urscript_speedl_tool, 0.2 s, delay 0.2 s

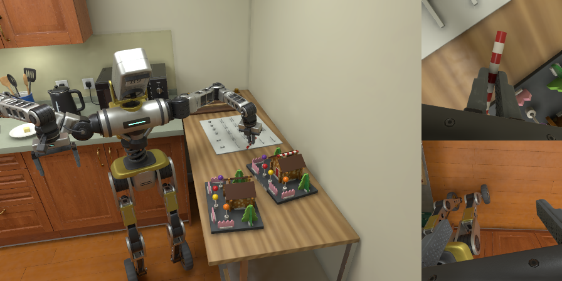R -561 612 875, 0 100 0, -91 0 -41, 110. L 189 808 1349, 12 97 21, 86 0 -50, 11. Base. Camera 914, -2 51 86, 100 3 0

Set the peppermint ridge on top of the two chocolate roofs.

speedl(in_tool([0.000, 0.000, 0.000, 0.00, 0.00, 0.00]), a=5) # right
rq_move(0) # right
speedl(in_tool([-0.191, 0.089, -0.100, -0.15, 0.01, 0.57]), a=5) # left
rq_move(236) # left
set_base([0.000, 0.000, 0.00])
